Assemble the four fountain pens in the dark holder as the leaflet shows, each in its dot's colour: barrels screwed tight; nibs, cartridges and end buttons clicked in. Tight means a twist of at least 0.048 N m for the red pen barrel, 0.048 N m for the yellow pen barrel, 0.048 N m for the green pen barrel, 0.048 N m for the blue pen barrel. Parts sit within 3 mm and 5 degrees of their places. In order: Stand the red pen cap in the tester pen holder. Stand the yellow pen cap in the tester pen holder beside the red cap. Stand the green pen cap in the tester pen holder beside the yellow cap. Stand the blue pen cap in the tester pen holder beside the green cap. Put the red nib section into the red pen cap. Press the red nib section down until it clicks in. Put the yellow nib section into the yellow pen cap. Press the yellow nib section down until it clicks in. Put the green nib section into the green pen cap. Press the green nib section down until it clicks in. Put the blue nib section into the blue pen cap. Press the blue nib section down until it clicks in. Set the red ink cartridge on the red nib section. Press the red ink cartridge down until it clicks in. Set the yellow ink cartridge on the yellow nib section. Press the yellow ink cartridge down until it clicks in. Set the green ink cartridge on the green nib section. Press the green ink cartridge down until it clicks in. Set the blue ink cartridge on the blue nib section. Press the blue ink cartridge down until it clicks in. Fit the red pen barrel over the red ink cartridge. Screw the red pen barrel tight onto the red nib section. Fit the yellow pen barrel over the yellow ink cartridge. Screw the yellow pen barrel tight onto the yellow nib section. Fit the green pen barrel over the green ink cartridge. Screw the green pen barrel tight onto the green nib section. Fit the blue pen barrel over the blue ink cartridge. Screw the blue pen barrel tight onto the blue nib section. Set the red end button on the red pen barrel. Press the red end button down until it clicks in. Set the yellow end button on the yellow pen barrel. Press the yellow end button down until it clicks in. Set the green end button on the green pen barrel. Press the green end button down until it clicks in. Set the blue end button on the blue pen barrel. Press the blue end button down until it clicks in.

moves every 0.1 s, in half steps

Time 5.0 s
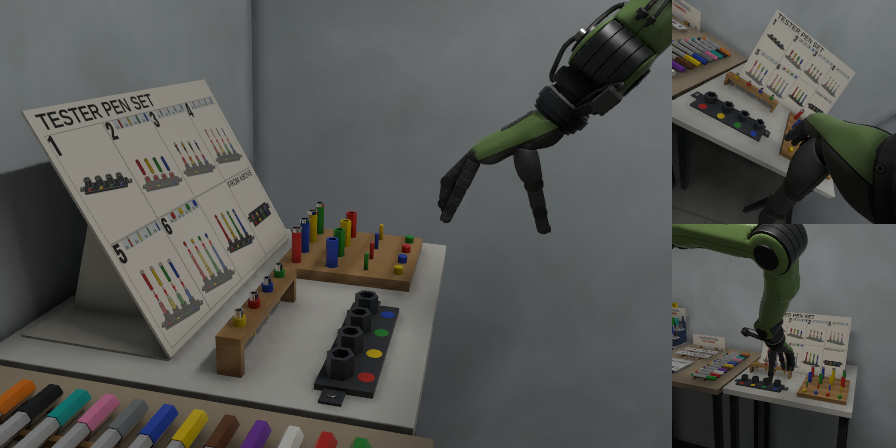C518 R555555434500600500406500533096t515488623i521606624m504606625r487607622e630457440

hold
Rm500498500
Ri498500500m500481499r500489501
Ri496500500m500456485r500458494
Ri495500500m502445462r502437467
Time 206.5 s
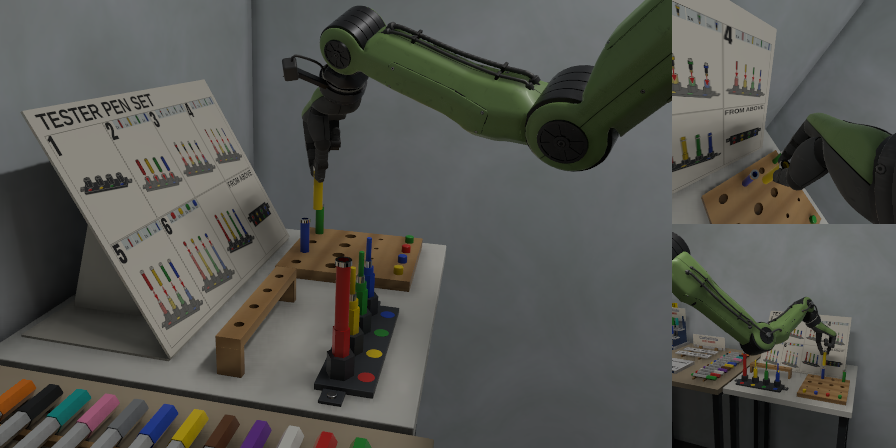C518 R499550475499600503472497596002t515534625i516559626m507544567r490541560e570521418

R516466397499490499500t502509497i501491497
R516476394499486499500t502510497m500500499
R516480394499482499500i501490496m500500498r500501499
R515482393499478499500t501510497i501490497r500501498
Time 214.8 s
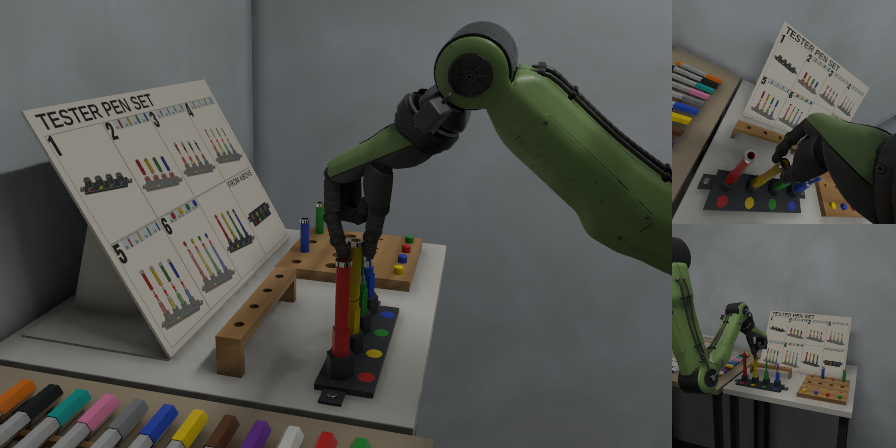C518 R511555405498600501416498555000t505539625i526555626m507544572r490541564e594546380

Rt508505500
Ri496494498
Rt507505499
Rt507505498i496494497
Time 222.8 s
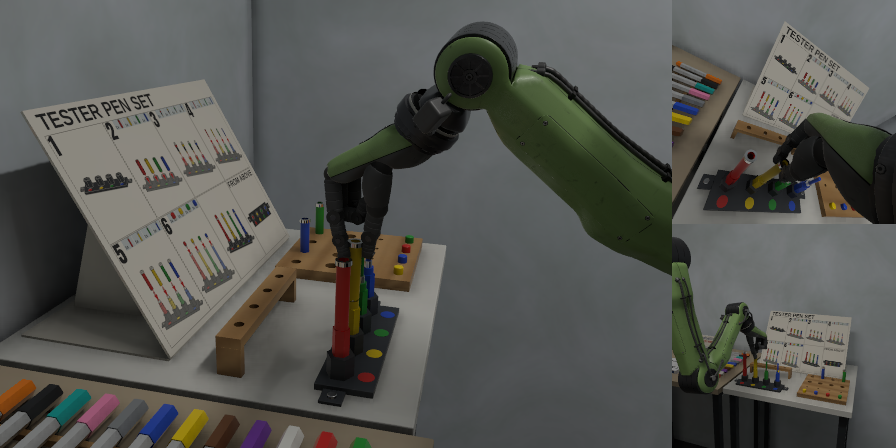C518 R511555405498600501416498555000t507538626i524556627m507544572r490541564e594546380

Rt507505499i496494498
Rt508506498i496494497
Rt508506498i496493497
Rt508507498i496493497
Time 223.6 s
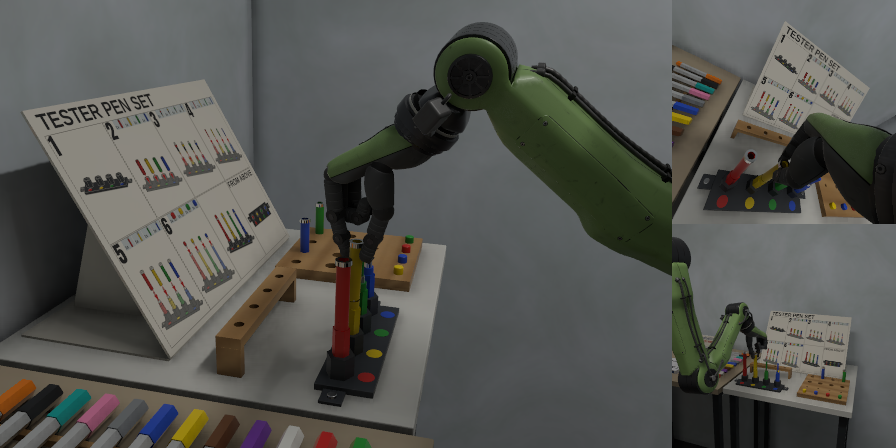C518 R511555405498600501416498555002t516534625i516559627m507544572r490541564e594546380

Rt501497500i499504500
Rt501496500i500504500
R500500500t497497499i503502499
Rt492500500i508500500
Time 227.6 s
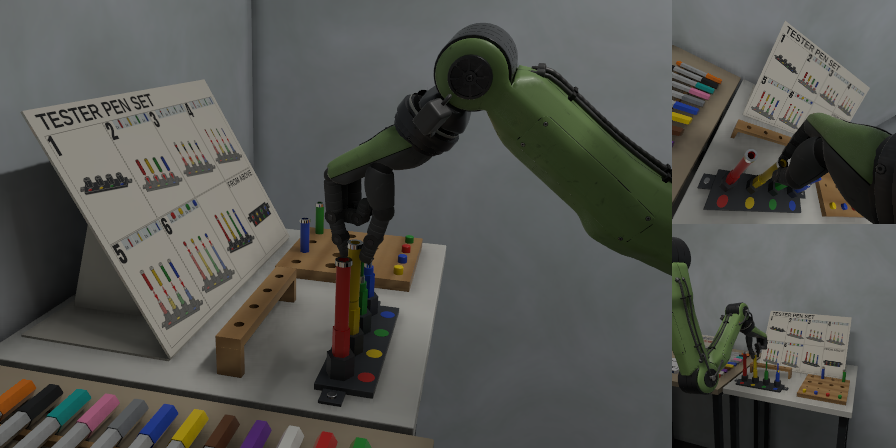C518 R511555405498600501416498555004t516534625i516560626m507544572r490541564e594546380

Rt500496500i499504500
Rt496498500i504502500
Rt491501500i509499500
Rt488504500i511496500
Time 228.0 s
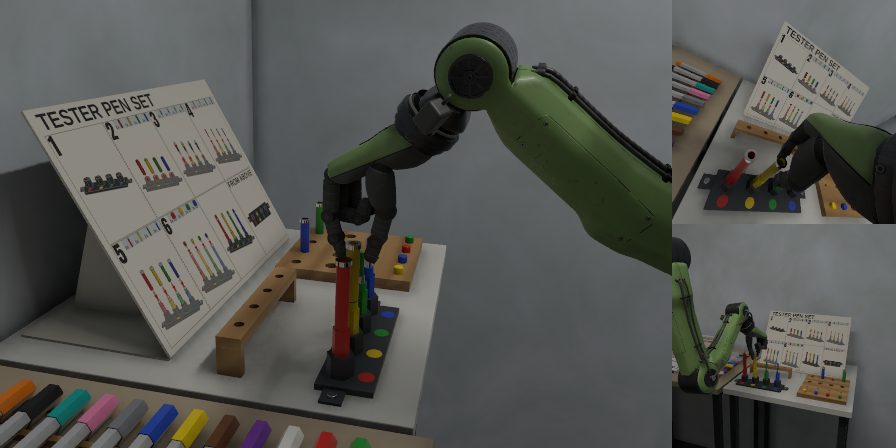C518 R511555405498600501416498555007t510531626i522562626m507544572r490541564e594546380

Rt491506500i508494500
Rt497507499i502494499
Rt504509499i497492498
Rt507509499i495491498
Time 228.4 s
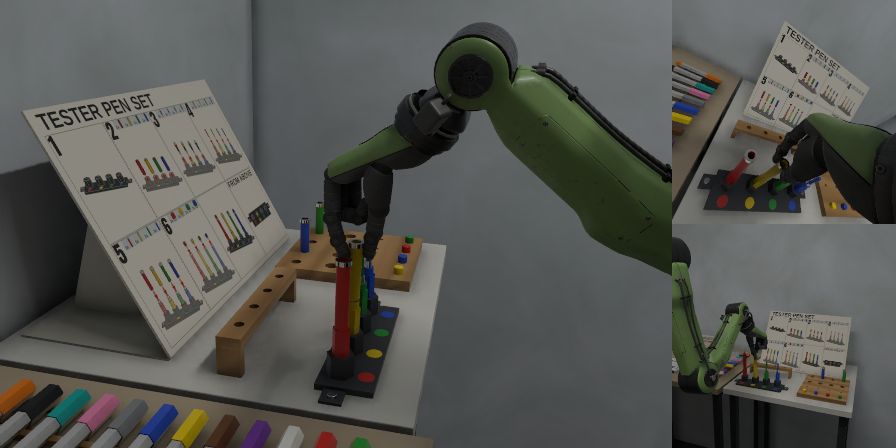C518 R511555405498600501416498555000t505539625i526555626m507544572r490541564e594546380

Rt508505500i496494499
hold
Rt507505499i497494498
Rt507505498i496493497
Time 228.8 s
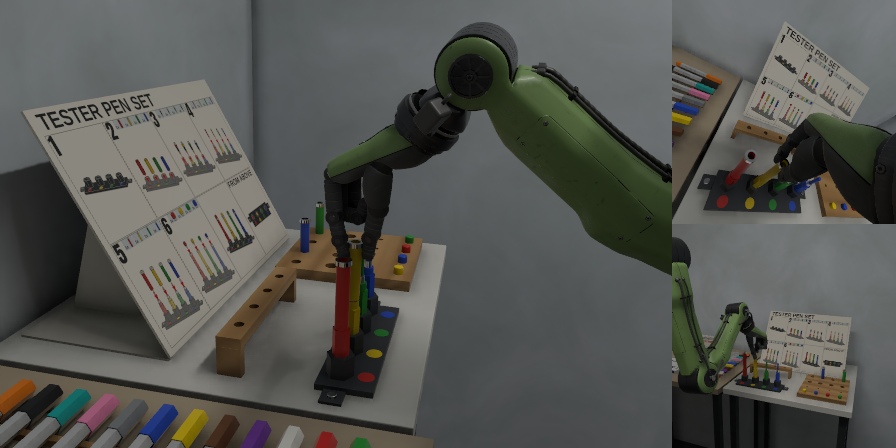C518 R511555405498600501416498555000t508537626i523557627m507544572r490541564e594546380

Rt508506498i496493497
Rt508507498i496493497
Rt508508497i497492497
Rt507508497i497492497
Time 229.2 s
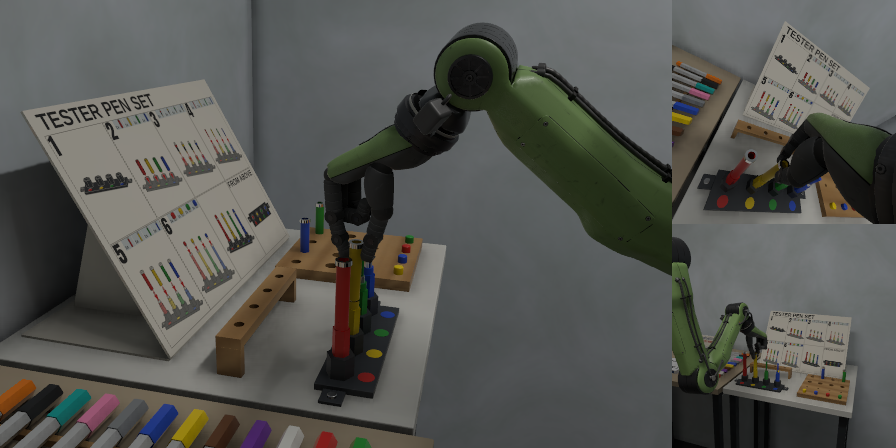C518 R511555405498600501416498555002t513535625i518559627m507544572r490541564e594546380

Rt506509497
Rt503500500i498500500
Rt502497500i499503500
Rt501496500i499504500
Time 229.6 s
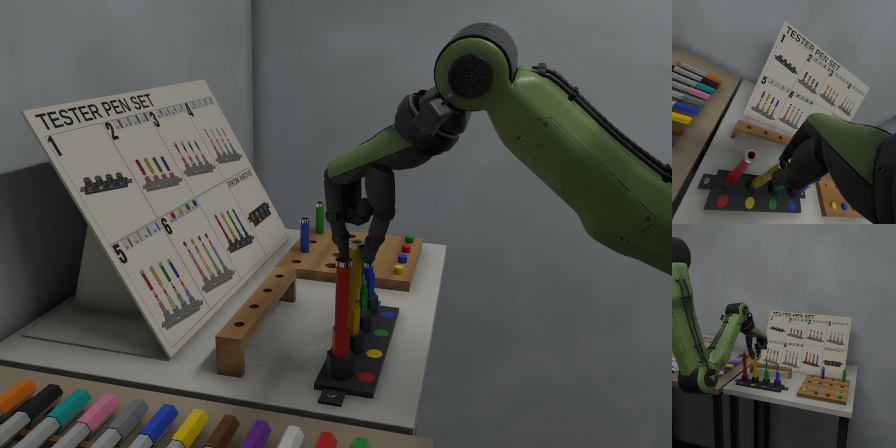C518 R511555405498600501416498555005t516532625i515561627m507544572r490541564e594546380

Rt498497500i502503500
Rt493500500i507501500
Rt489503500i511497500
Rt489506500i510494500
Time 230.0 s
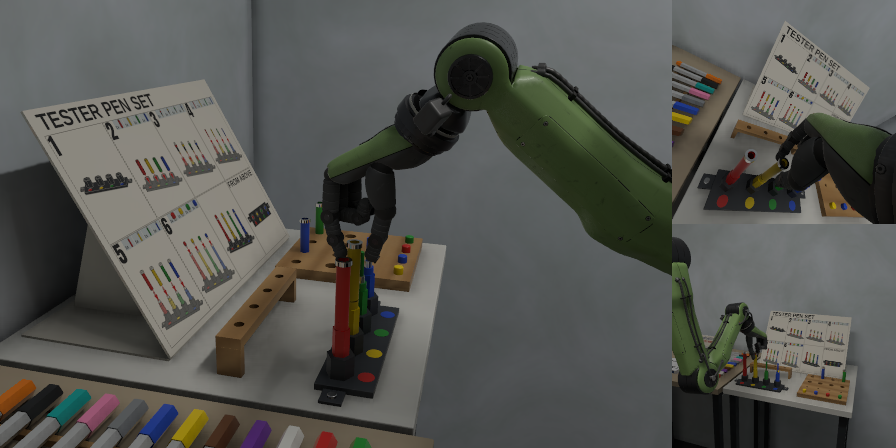C518 R511555405498600501416498555006t507532626i524561627m507544572r490541564e594546380

Rt495507499i505494499
Rt502508499i499492498
Rt507509499i496491498
Rt507508499i495492498
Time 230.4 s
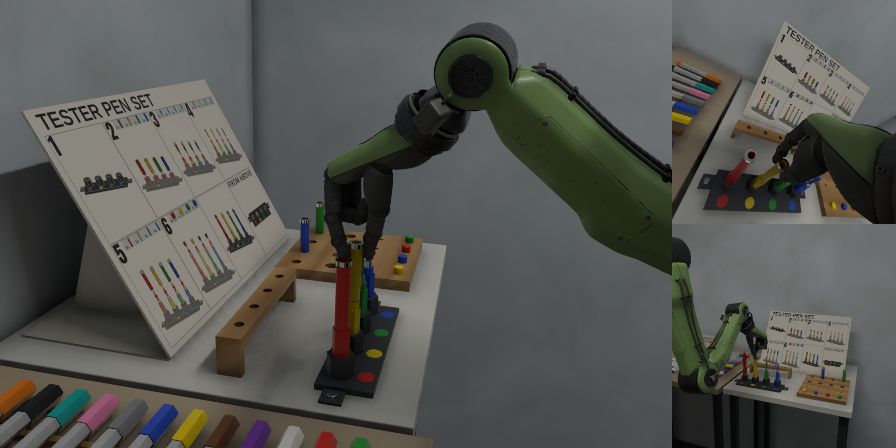C518 R511555405498600501416498555000t506539625i526555626m507544572r490541564e594546380

Rt507505500i496494499
Rt507504499i496494498
Rt508505499
Ri496493497
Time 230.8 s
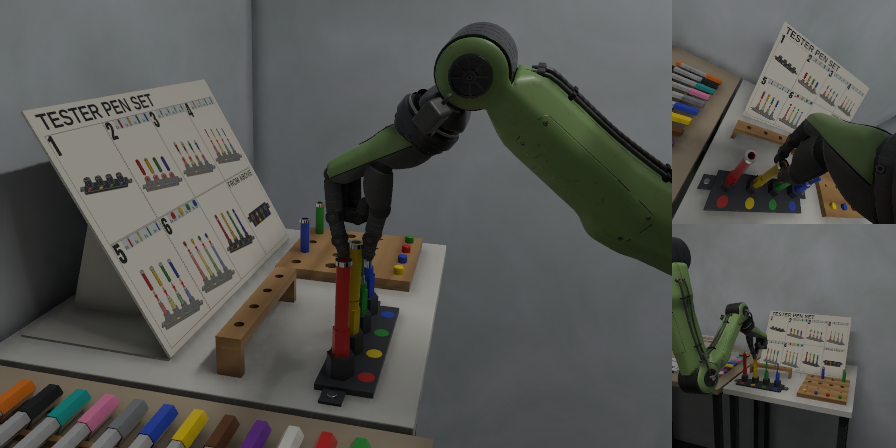C518 R511555405498600501416498555000t509537626i523557627m507544572r490541564e594546380

Rt508506498i496493497
Rt509507498i496493497
Rt509508497i497492497
Ri498492497
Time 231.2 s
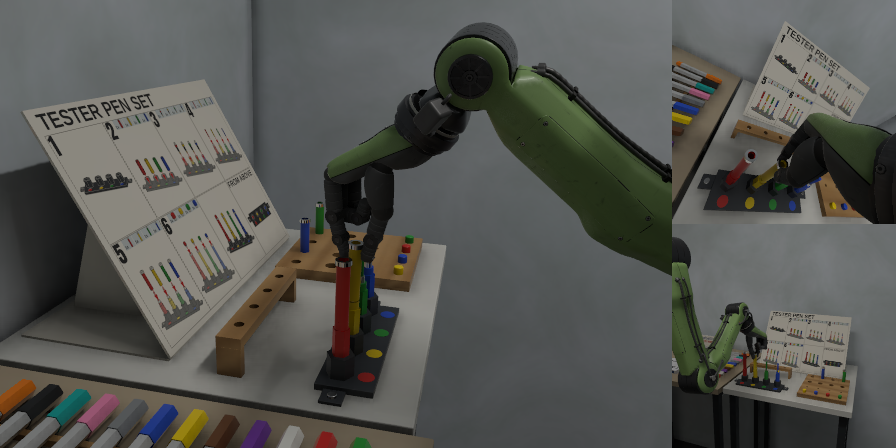C518 R511555405498600501416498555002t514535626i517558627m507544572r490541564e594546380

hold
Rt502498500i499502500
Rt501496500i499505500
Rt499496500i500504500
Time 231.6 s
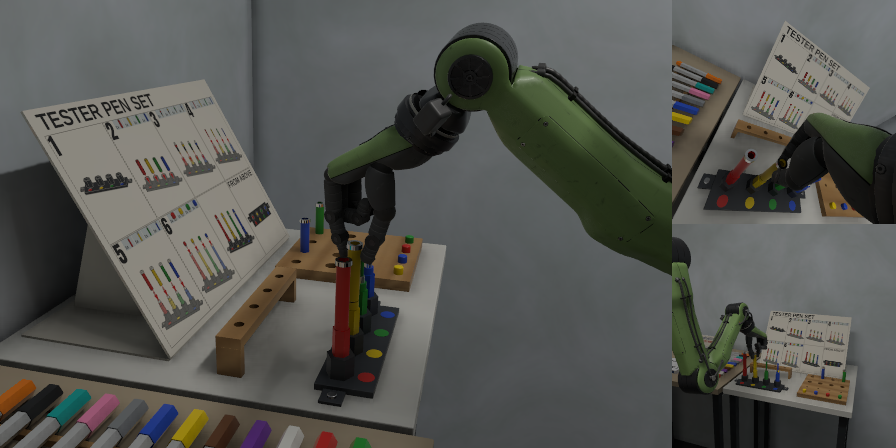C518 R511555405498600501416498555006t517532625i516562626m507544572r490541564e594546380

R500500500t495498500i505502500
Rt490502500i509498500
Rt489505500i511495500
Rt492506500i507494500
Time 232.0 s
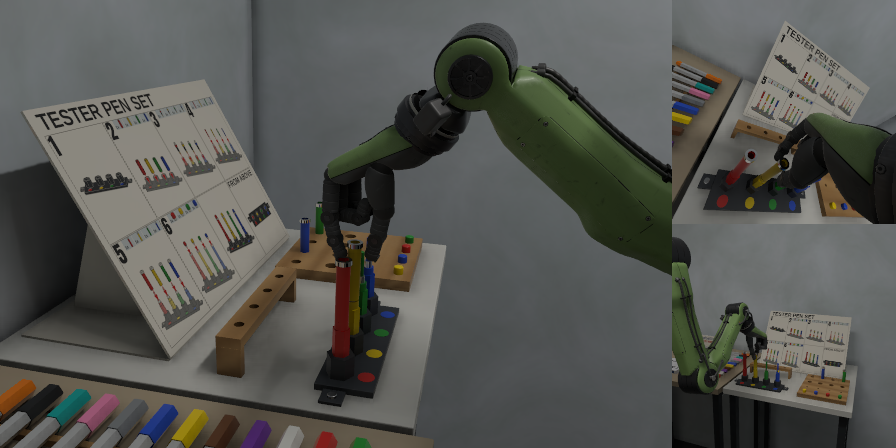C518 R511555405498600501416498555003t506534626i526560627m507544572r490541564e594546380

Rt499507499i502493499
Rt505509499i497492498
Rt508509499i495491498
Rt507505500i495494499
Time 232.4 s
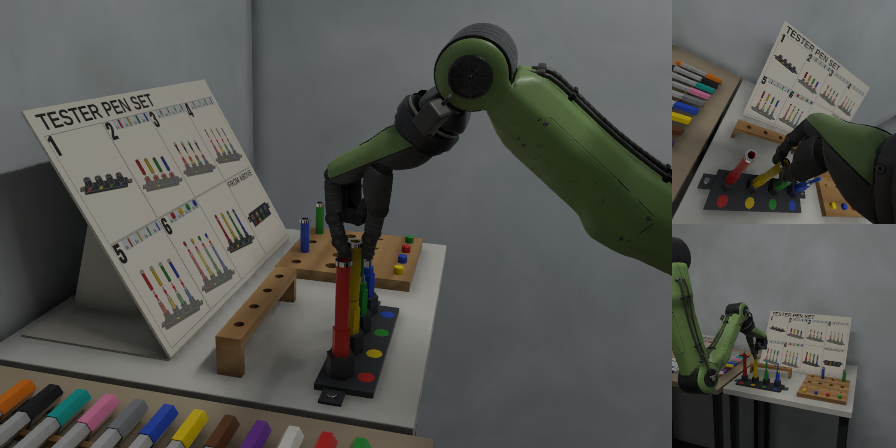C518 R511555405498600501416498555000t507539625i525555627m507544572r490541564e594546380

Rt507504499
Ri496494498
Rt507505498
Rt508506498i497494497
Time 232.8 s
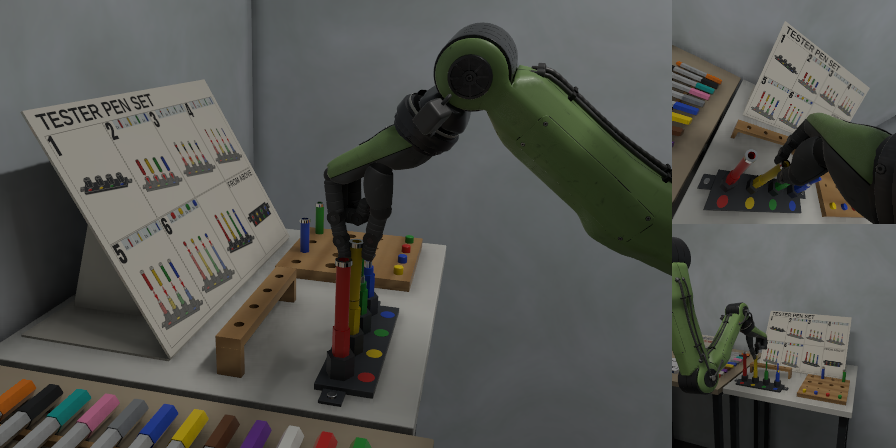C518 R511555405498600501416498555000t509536625i522556627m507544572r490541564e594546380

Rt508507498i496494497
Rt508508498i496493497
hold
Rt506509497
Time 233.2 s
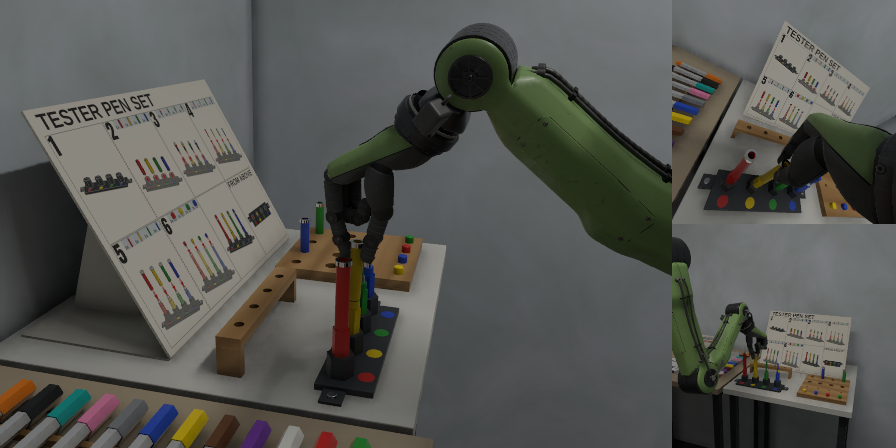C518 R511555405498600501416498555002t514534626i517558627m507544572r490541564e594546380

Rt503500500i498501500
Rt502497500i498504500
Rt501496500i499504500
Rt497497499i503503499
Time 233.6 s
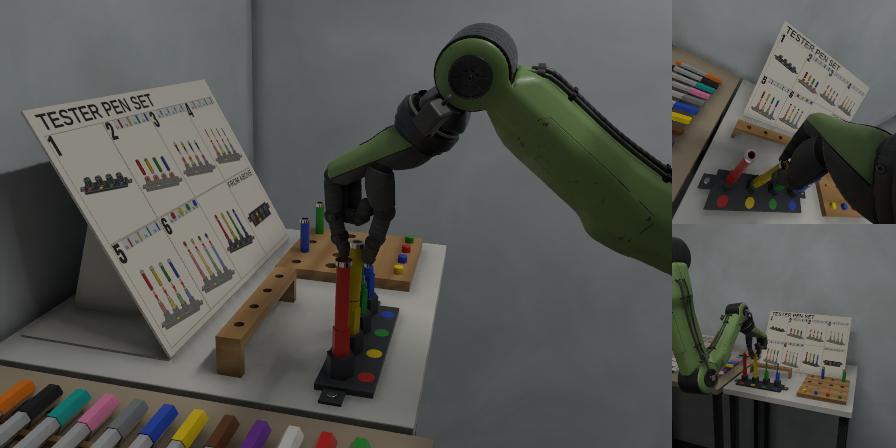C518 R511555405498600501416498555007t516531626i515562627m507544572r490541564e594546380

Rt492500500i508500500
Rt488504500i511497500
Rt490506500i510495500
Rt496507499i504493499
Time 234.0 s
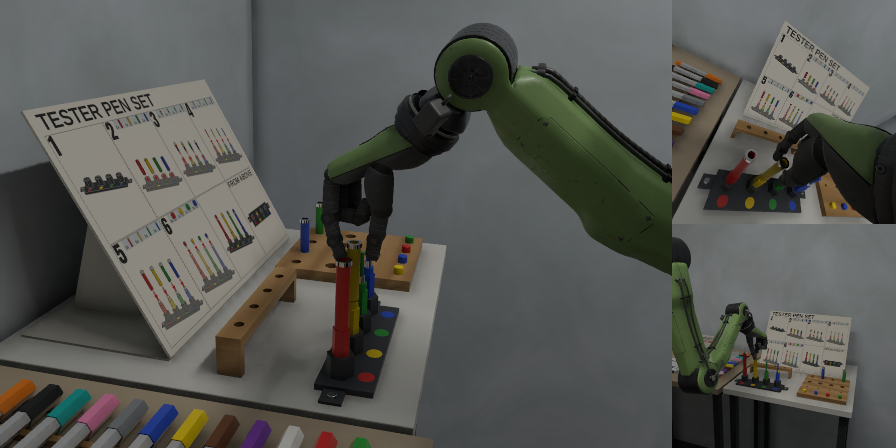C518 R511555405498600501416498555002t504535626i528559626m507544572r490541564e594546380

Rt503508499i498492499
Rt507509499i495491498
Rt508505500i495493499
Ri496494498
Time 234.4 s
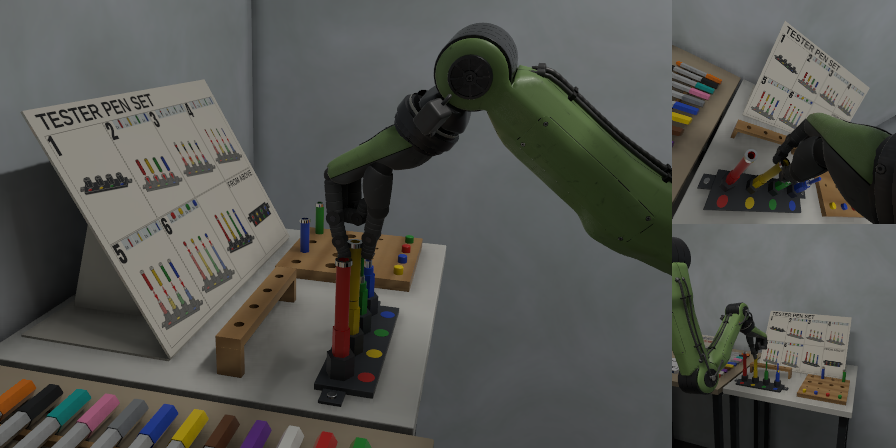C518 R511555405498600501416498555000t507538625i525556627m507544572r490541564e594546380

Rt507505499
Rt507505498i497494497
Rt507506498i496494497
Rt507506498i495493497
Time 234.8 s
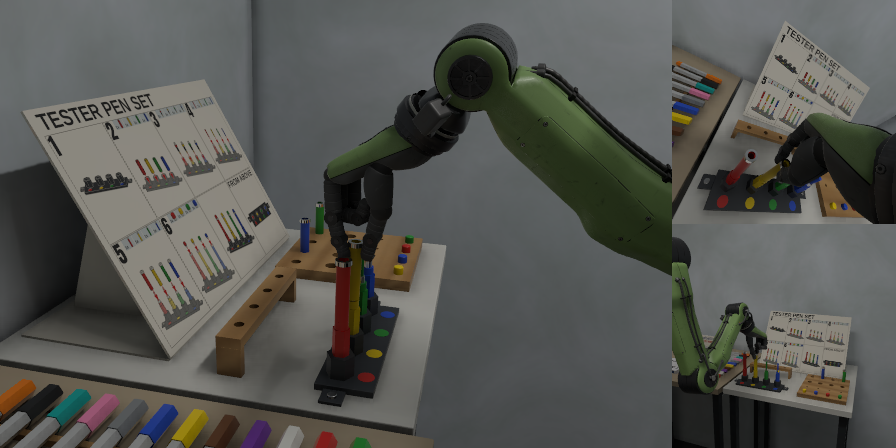C518 R511555405498600501416498555000t510536625i521557626m507544572r490541564e594546380

Rt508507498
Ri497492497
Rt507509497
Rt503500499i498501500
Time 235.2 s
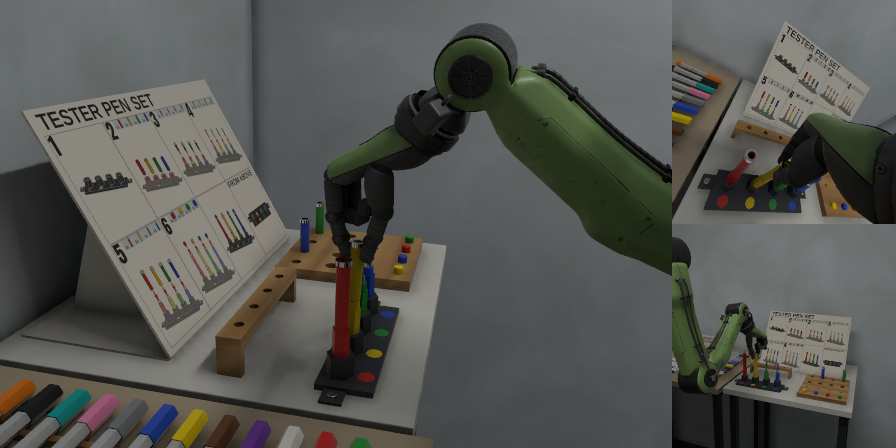C518 R511555405498600501416498555002t515535625i516558626m507544572r490541564e594546380

Rt502498500i499503500
Rt501496500i499504500
Rt499497500i501503500
Rt494498500i506501500
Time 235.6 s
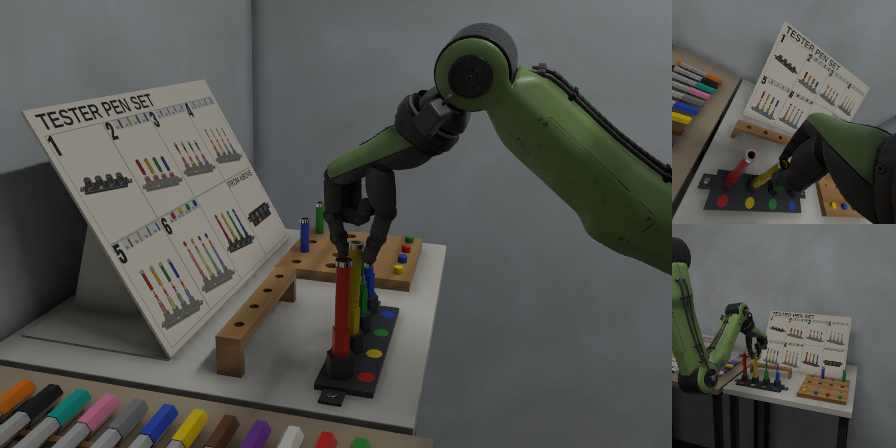C518 R511555405498600501416498555007t516531625i516562626m507544572r490541564e594546380

Rt489502500i510498500
Rt488505500i510495500
Rt493507500i506494500
Rt500508499i500493499
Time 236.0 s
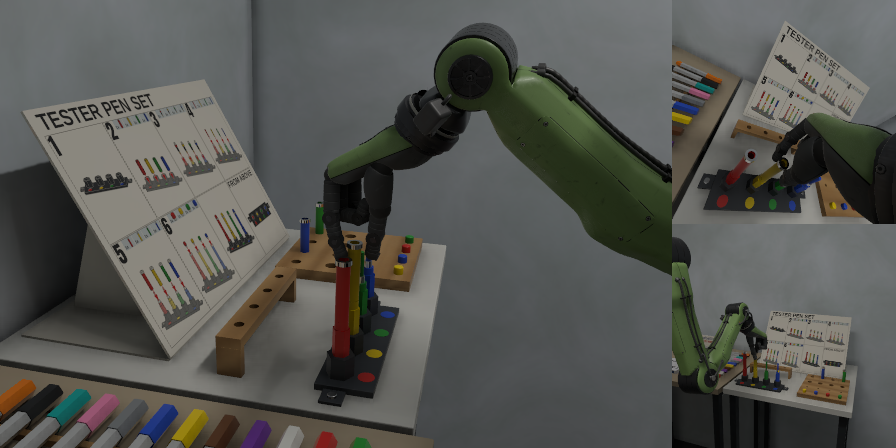C518 R511555405498600501416498555000t503536626i528557627m507544572r490541564e594546380

Rt506509499i496491498
Rt508509499i495491498
Rt508505499i496494498
hold
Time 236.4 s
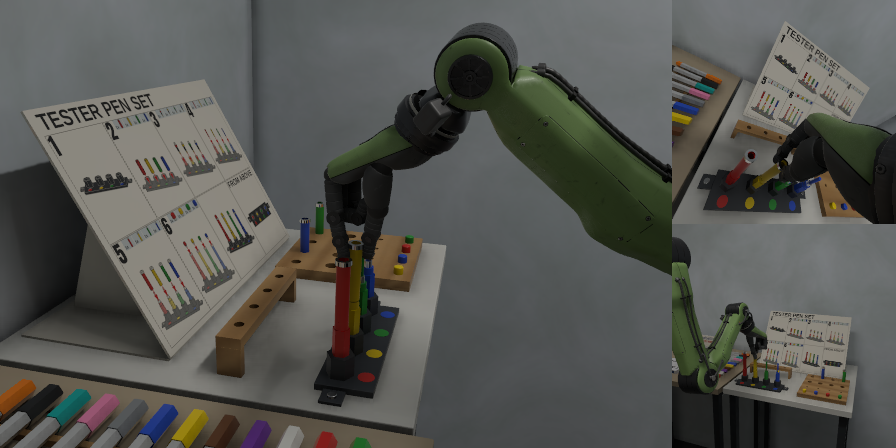C518 R511555405498600501416498555000t507538625i524556627m507544572r490541564e594546380

Rt508504499i497494497
Ri496494497
Rt508506498i496493497
Rt508507498i496493498
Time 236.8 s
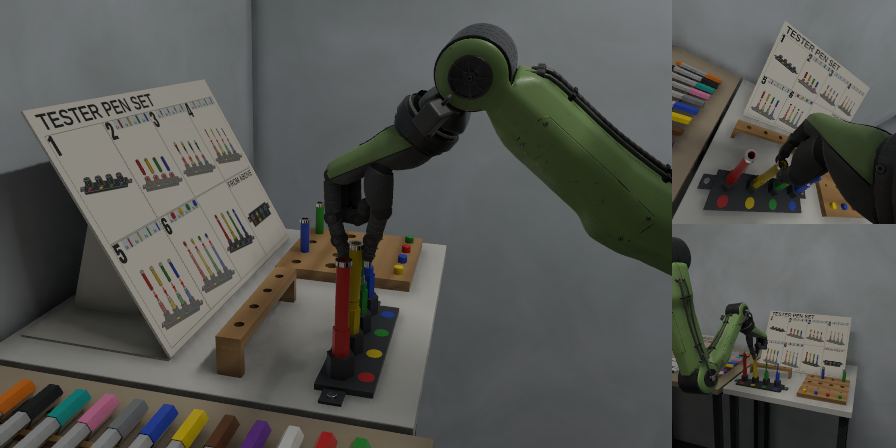C518 R511555405498600501416498555000t511536625i521558626m507544572r490541564e594546380

Rt508508497i496492497
hold
Rt506508497i499491497
Rt502498500i499501500
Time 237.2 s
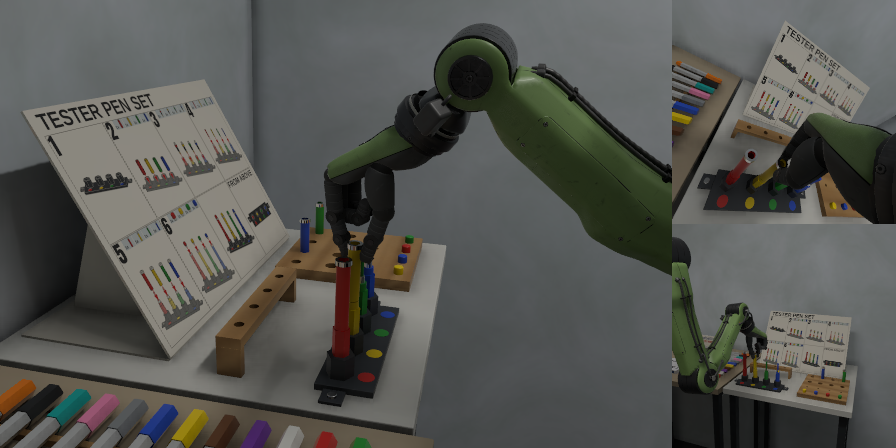C518 R511555405498600501416498555002t516535625i516558626m507544572r490541564e594546380

Rt501496500i499505500
Rt500496500i500505500
Rt496498500i504503500
Rt491501500i509499500
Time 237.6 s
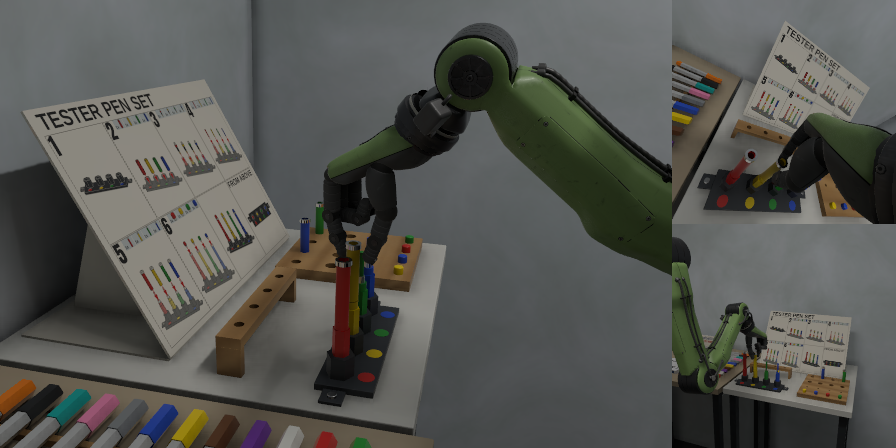C518 R511555405498600501416498555008t514531625i518563626m507544572r490541564e594546380

Rt489504500i511496500
Rt491506500i508494500
Rt497507500i502493500
Rt504509499i497492498
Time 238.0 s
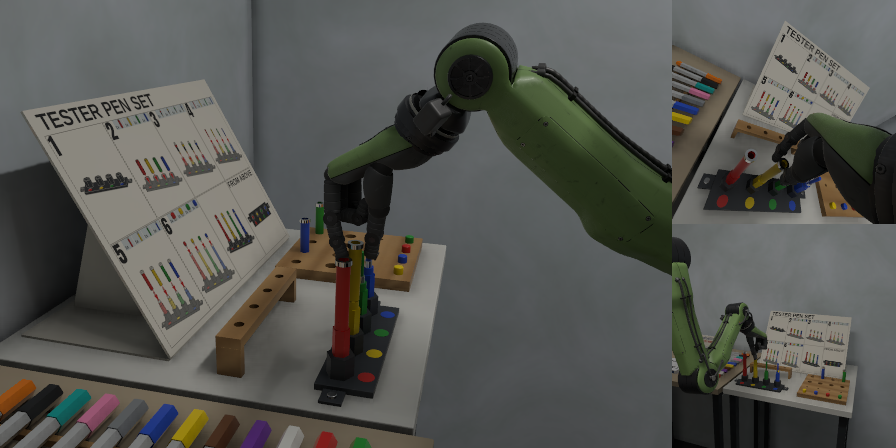C518 R511555405498600501416498555000t504537625i527556627m507544572r490541564e594546380

Rt508509499i495491498
Rt508505499i496494498
hold
Rt507505499i497494498
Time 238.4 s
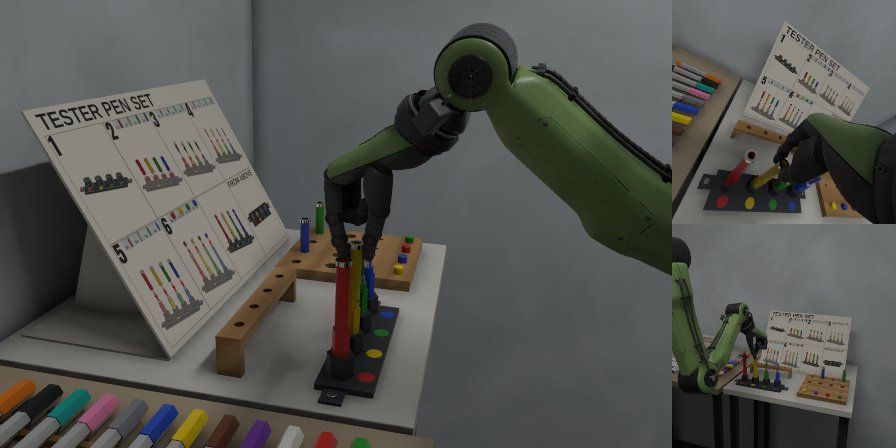C518 R511555405498600501416498555000t507538625i524556627m507544572r490541564e594546380

Rt507506499i496494498
Rt508506498i496494497
Rt509506498i496493497
Ri496492497
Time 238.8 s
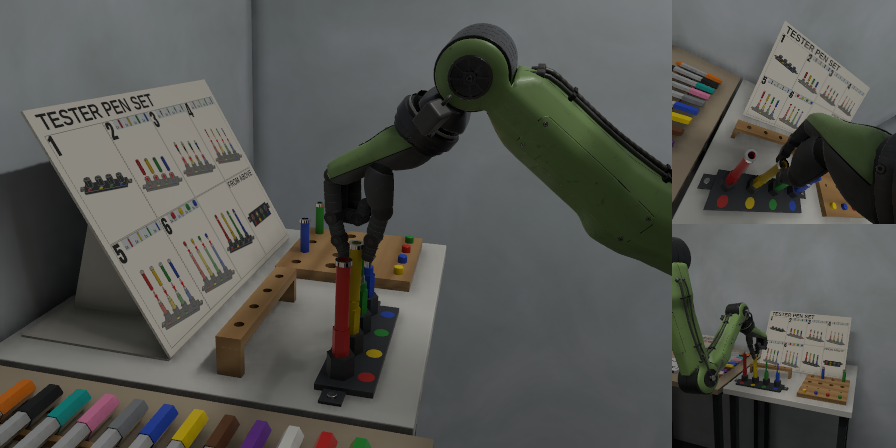C518 R511555405498600501416498555001t511535625i519558627m507544572r490541564e594546380

Rt508508497
hold
R500500500t503500500i499500500
Rt501497500i499503500
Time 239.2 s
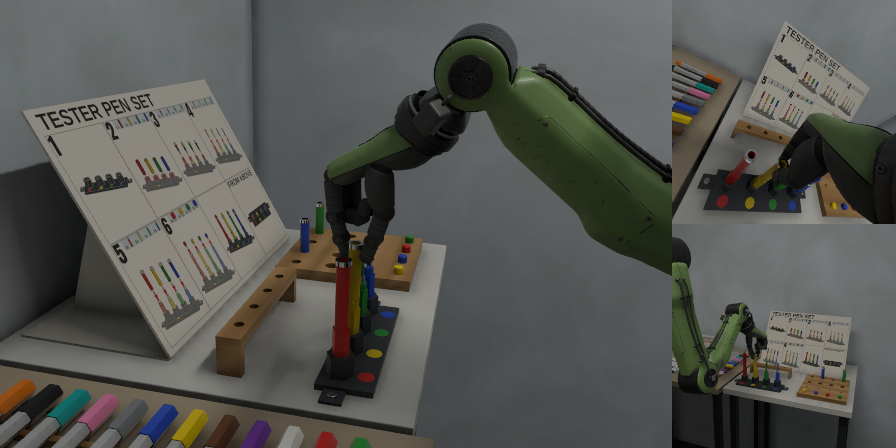C518 R511555405498600501416498555004t516533625i516560627m507544572r490541564e594546380

Rt501496500i499504500
Rt498497500i502503500
Rt493499500i507501500
Rt488503500i510497500
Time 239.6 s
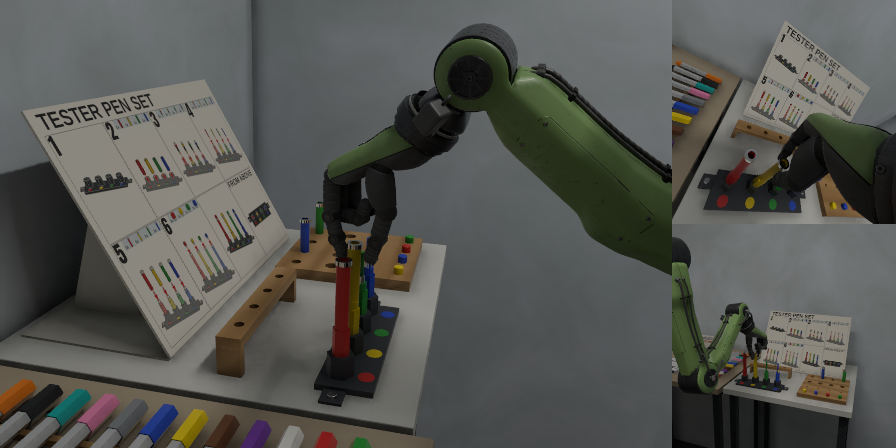C518 R511555405498600501416498555008t512530625i520562627m507544572r490541564e594546380

Rt489506500i510495500
Rt494507499i505494499
Rt502508499i500492498
Rt507509499i496491498
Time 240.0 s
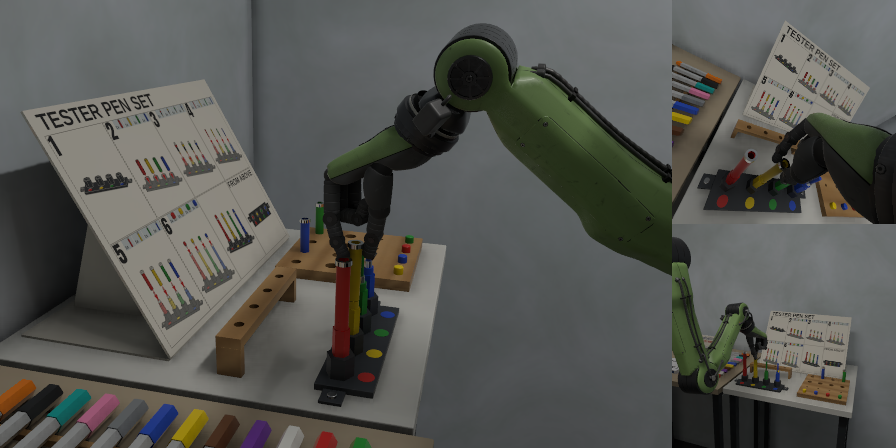C518 R511555405498600501416498555000t505539625i527555626m507544572r490541564e594546380

Rt507508499i495492498
Rt507505500i496494499
Rt507504499i496494498
Rt508505499
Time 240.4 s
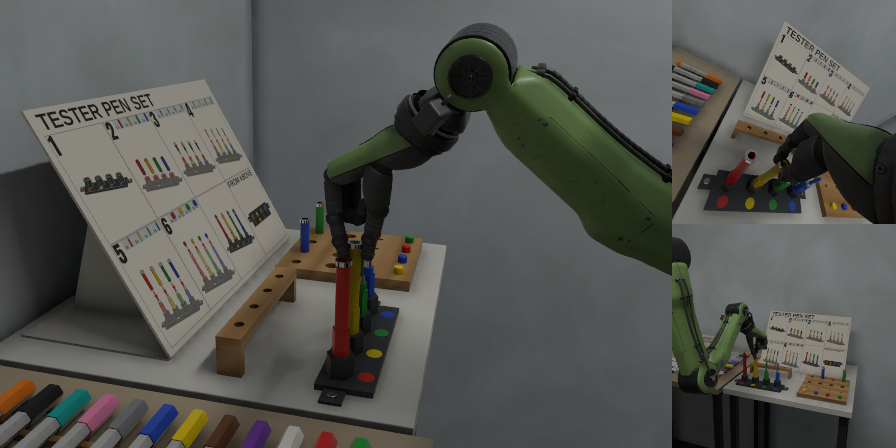C518 R511555405498600501416498555000t508537625i524556627m507544572r490541564e594546380

Rt508505498i496494497
Rt508506498i496493497
Rt508507498i495493497
Rt507508497
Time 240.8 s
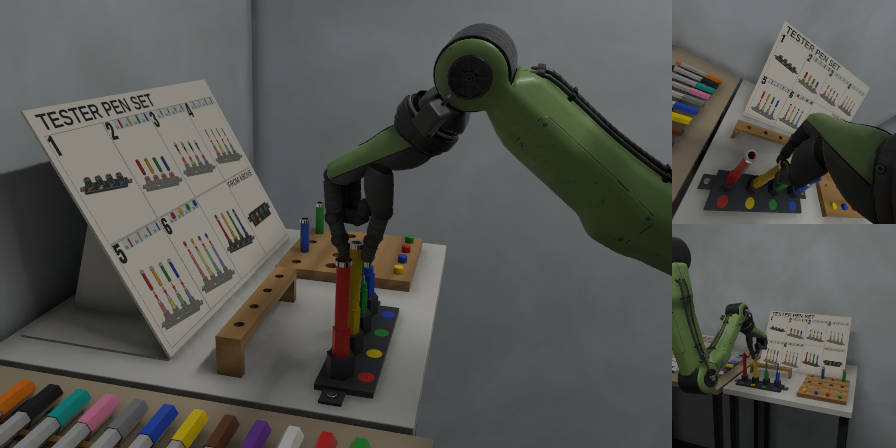C518 R511555405498600501416498554002t513535626i518558627m507544572r490541564e594546380

Rt507509497
hold
Rt502499500i499502500
Rt501496500i498505500
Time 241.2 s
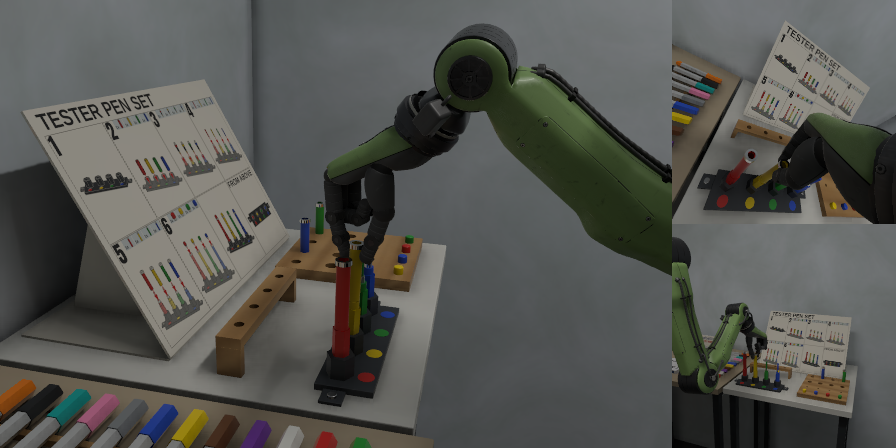C518 R511555405498600501416498555004t516533625i516560627m507544572r490541564e594546380

Rt500496500i500504500
Rt495498500i505502500
R500500500t490502500i510498500
Rt488505500i511495500
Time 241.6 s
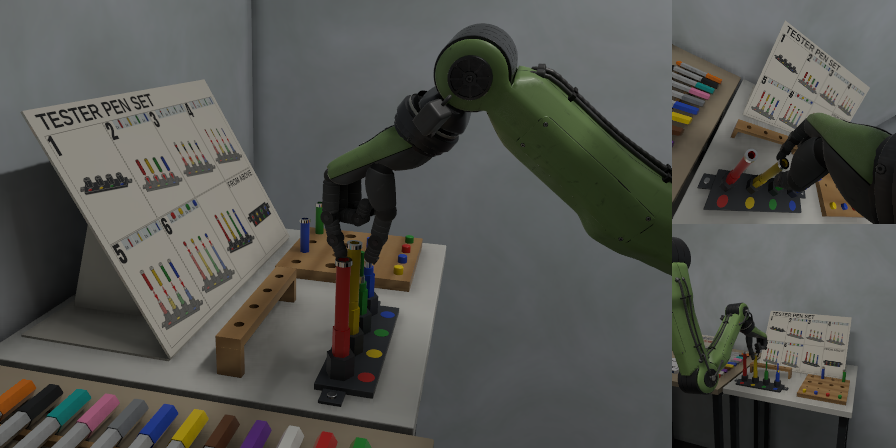C518 R511555405498600501416498555006t509532625i523562627m507544572r490541564e594546380

Rt492506500i507494500
Rt499507499i501493499
Rt505509499i496492498
Rt508509499i495491498
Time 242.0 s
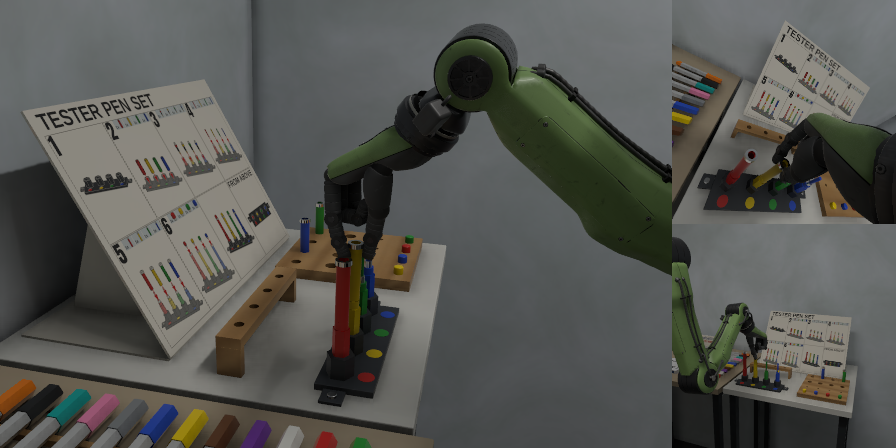C518 R511555405498600501416498555000t506539625i526555626m507544572r490541564e594546380

Rt508505500i496494499
Ri497494498
Rt507505499i496494497
Rt507505498
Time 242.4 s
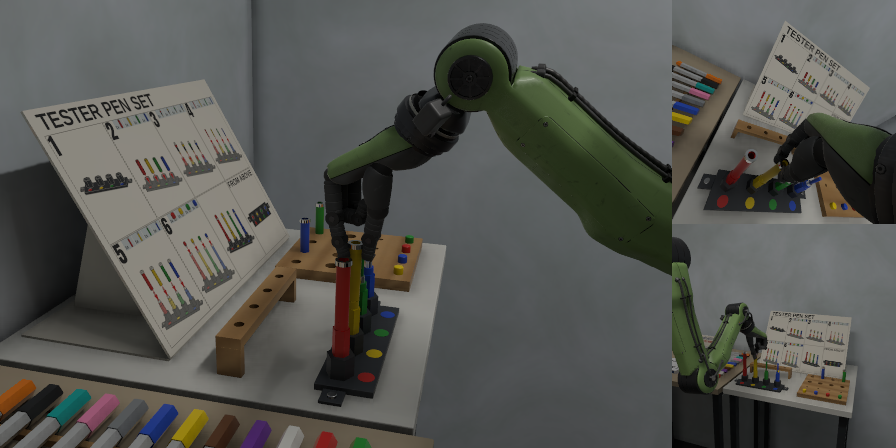C518 R511555405498600501416498555000t508537626i523557627m507544572r490541564e594546380

Rt508506498i496493497
Rt508507497i496493497
Rt508508497i496492497
Rt508508497
